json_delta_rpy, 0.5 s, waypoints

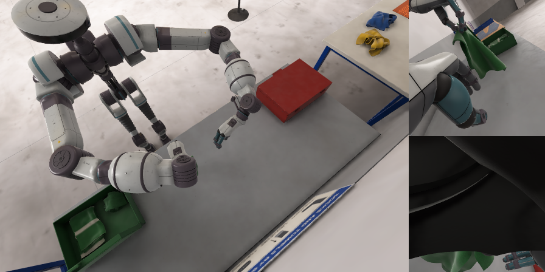R 698 65 1149, -7 3 -100, -95 29 8, 0, tips 24 43 153, 30 64 155, 7 60 153. L 703 309 1015, 6 -33 -94, -15 93 -34, 45, tips 22 -25 153, 30 -91 155, 6 -91 155. Base. Camera 1030 34 1988, -38 20 -90, 59 80 -7

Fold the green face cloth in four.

{"right": {"position": {"x": -0.9, "y": 0.1, "z": 0.2}, "rotation": {"roll": -0.2, "pitch": 0.0, "yaw": 1.1}, "thumb": {"thumb_x": 1.4, "thumb_y": 33.5, "thumb_z": -14.0}, "index": {"index_x": -1.7, "index_y": -23.4, "index_z": -11.1}, "middle": {"middle_x": -0.6, "middle_y": -7.6, "middle_z": -4.4}}, "left": {"position": {"x": -0.9, "y": 0.4, "z": 0.0}, "rotation": {"roll": -0.4, "pitch": 0.2, "yaw": 0.0}, "thumb": {"thumb_x": -0.2, "thumb_y": -0.1, "thumb_z": 0.0}, "index": {"index_x": 0.0, "index_y": -0.1, "index_z": 0.1}, "middle": {"middle_x": 0.1, "middle_y": -0.3, "middle_z": -0.8}}, "base": {"forward": 0.0, "left": 0.1, "turn_left": 0.0}}
